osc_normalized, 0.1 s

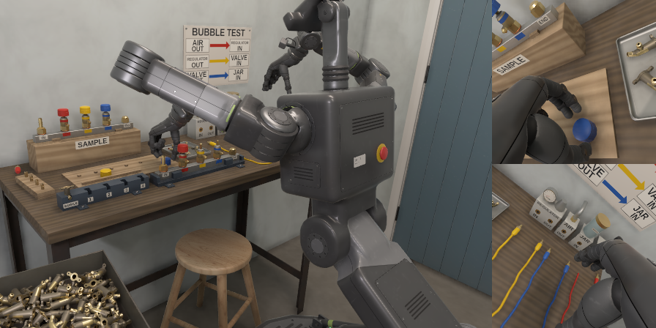R 452 -223 235, 0 0 -100, 100 0 0, 96, tips 15 -12 123, 21 106 124, 4 106 125, -13 107 122, -28 104 102. L 549 180 40, 0 0 -100, -93 -37 0, 41, tips 15 -19 125, 24 -75 125, 7 -75 125, -10 -40 65, -21 -39 59. Base. Camera -509 857 479, 67 -66 -35, -69 -73 6

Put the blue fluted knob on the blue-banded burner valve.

[0.000, 0.000, 0.000, 0.000, 0.000, 0.000, -1.00, 0.000, 0.000, 0.000, 0.000, 0.000, 0.000, 0.000, 0.000, 0.000, 0.000, 0.000, 0.000, 0.000, 0.000, 0.000, -0.001, 0.001, -0.028, 0.000, 0.000, 0.000, 0.14, 0.000, 0.000, 0.000, 0.000, 0.000, 0.000, 0.000, 0.000, 0.000, 0.000, 0.000, 0.000, 0.000, 0.000, 0.000, 0.000, 0.000, 0.000]
